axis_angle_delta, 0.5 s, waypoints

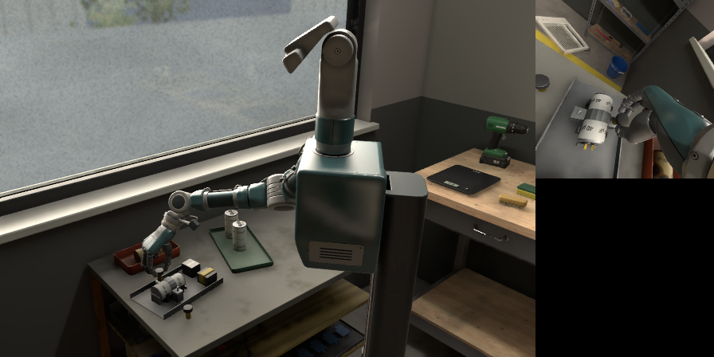R 570 -335 897, -1 -2 -100, 70 72 -2, 22, tips 15 29 125, 24 65 126, 7 65 126, -10 40 66, -21 39 60. Base. Camera 31 973 1800, 14 -91 -39, -99 -16 1

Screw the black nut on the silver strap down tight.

position: 0.0 0.2 0.0; rotation: 0.00 -0.02 -1.00 47.0; gripper: 0.5; thumb: 0.2 1.5 -0.4; index: -0.1 -1.0 -0.2; middle: 0.0 -1.1 -0.4; ring: 0.0 0.0 -0.5; little: 0.2 0.0 -0.5
base: 0.0 0.0 0.0
